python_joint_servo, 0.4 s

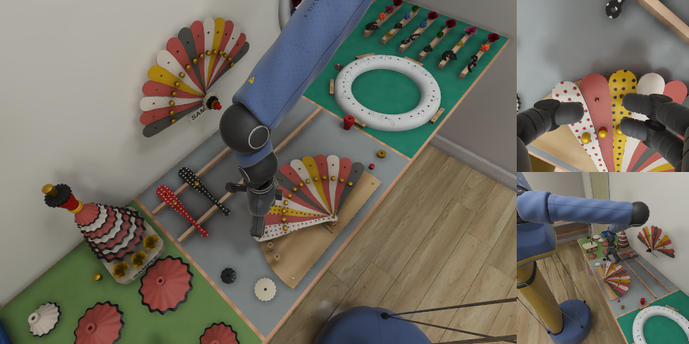R joints 82 19 -120 104 -59 -16 -129, 617 -24 849, 2 0 -100, 52 -85 1, 40, tips 0 -32 159, 15 30 160, -15 30 161. Torso joints 915. Base. Camera 377 166 1590, 40 -32 -86, -72 -69 -8
arm.servo_j([1.429, 0.336, -2.101, 1.813, -1.038, -0.287, -2.250])
arm.gripper.move(0.040)
arm.move_thumb(0.000, -0.032, 0.159)
arm.move_index(0.015, 0.030, 0.160)
arm.move_middle(-0.015, 0.030, 0.161)
torso.move(0.915)
base.move(0.000, 0.000, 0.000)

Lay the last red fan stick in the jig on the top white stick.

arm.servo_j([1.400, 0.218, -2.023, 1.580, -1.085, -0.194, -2.084])
arm.move_middle(-0.015, 0.030, 0.160)
